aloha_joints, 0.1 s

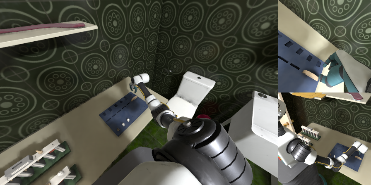R joints 30 24 70 32 -67 -19, 583 -399 134, 0 0 -100, 99 17 0, 13, tips 15 27 124, 15 67 126, 7 43 75, -10 40 67, -22 39 60. Torso joints 461. Base. Head -38 46. Camera 55 -55 764, 55 -43 -72, -62 -79 0
[0.532, 0.416, 1.226, 0.561, -1.168, -0.327, 0.14, 0.015, 0.027, 0.124, 0.015, 0.067, 0.126, 0.007, 0.043, 0.075, -0.010, 0.040, 0.067, -0.022, 0.039, 0.060, 0.461, 0.000, 0.000, 0.000, -0.664, 0.800]

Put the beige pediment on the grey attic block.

[0.542, 0.388, 1.068, 0.571, -1.035, -0.408, 0.14, 0.015, 0.027, 0.124, 0.015, 0.067, 0.126, 0.007, 0.043, 0.075, -0.010, 0.040, 0.067, -0.021, 0.039, 0.060, 0.461, 0.000, 0.000, 0.000, -0.664, 0.800]
